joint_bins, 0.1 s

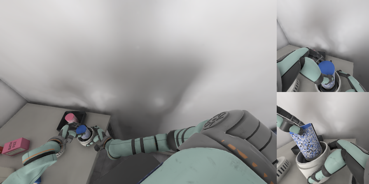R joints 16 14 -62 87 115 48 -37, 409 62 828, 43 80 -42, 88 -47 0, 81, tips 12 -8 104, 18 86 105, 4 85 106. L joints 23 42 -47 121 32 -66 108, 415 75 924, 9 -60 -80, -99 -15 0, 42, tips 13 -11 104, 18 -66 105, 3 -66 105. Torso joints 332. Base. Camera 83 -43 1460, 55 -38 -75, -54 -84 3

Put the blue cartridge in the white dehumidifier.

128 128 128 128 128 128 128 212 128 128 128 128 128 128 128 128 128 124 123 130 129 122 120 135 87 128 128 128 128 128 128 128 128 128 128 128 128 128
